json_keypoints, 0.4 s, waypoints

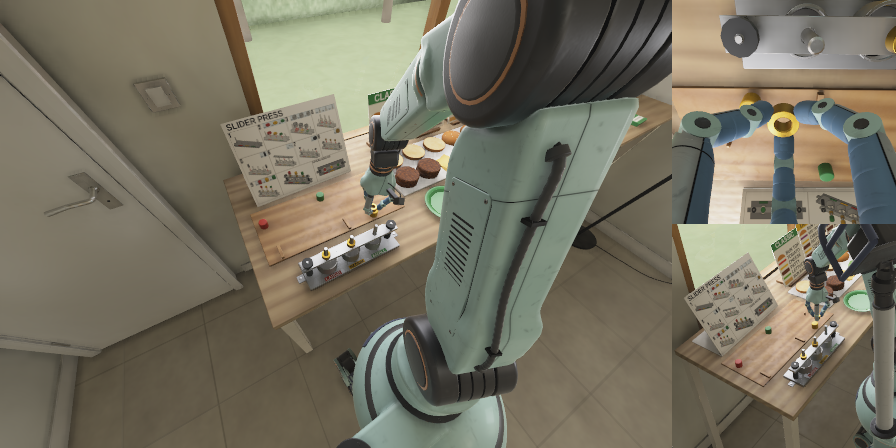R 362 -148 136, 1 -1 -100, 53 85 0, 20, tips 0 -18 147, 15 9 146, -15 9 147. Base. Head -30 55. Camera 34 174 670, 50 -29 -82, -50 -87 0
{"arm": {"points": [361.6, -147.4, 255.8, 351.9, -165.1, 135.9, 373.0, -131.3, 135.8], "thumb": [0.0, -18.2, 146.6], "index": [15.5, 8.8, 146.4], "middle": [-15.4, 8.9, 146.8]}, "base": [0.0, 0.0, 0.000], "head": [-0.524, 0.955]}

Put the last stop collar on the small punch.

{"arm": {"points": [307.7, -123.0, 283.2, 300.7, -134.1, 163.3, 314.1, -112.7, 163.2], "thumb": [0.0, -10.5, 143.2], "index": [4.2, 2.6, 141.0], "middle": [-3.8, 2.2, 141.1]}, "base": [0.0, 0.1, 0.000]}
